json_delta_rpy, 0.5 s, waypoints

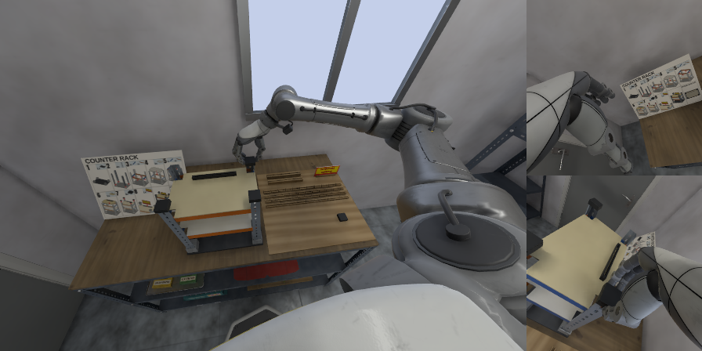R 590 -172 1169, 0 3 -100, 25 97 3, 32, tips 15 28 134, 26 76 135, 7 76 135, -11 71 131. L 537 442 1433, 0 0 -100, -100 0 0, 104, tips 9 10 133, 25 -112 135, 7 -113 135, -11 -113 131. Base. Head -23 47. Camera 129 -30 1599, 63 -26 -73, -39 -92 0

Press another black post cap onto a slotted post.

{"right": {"position": {"x": 0.2, "y": 0.2, "z": 2.3}, "rotation": {"roll": 0.1, "pitch": -0.1, "yaw": 0.0}, "grip": 0.34, "thumb": {"thumb_x": 0.0, "thumb_y": -0.9, "thumb_z": 0.1}, "index": {"index_x": 0.0, "index_y": 1.4, "index_z": 0.2}, "middle": {"middle_x": -0.2, "middle_y": 1.3, "middle_z": 0.3}, "ring": {"ring_x": 0.0, "ring_y": 2.0, "ring_z": 0.0}}, "left": {"position": {"x": -0.4, "y": 0.1, "z": 0.2}}, "base": {"forward": 0.1, "left": 0.1, "turn_left": 0.0}, "head": {"pan": -0.1, "tilt": 0.1}}
